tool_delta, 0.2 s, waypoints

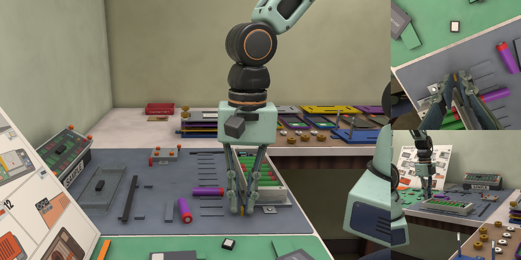R 87 295 503, 0 100 0, -99 0 11, 15. Base. Camera 1146, 0 30 95, 100 0 0

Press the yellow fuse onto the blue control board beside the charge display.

R500500501 B500500500
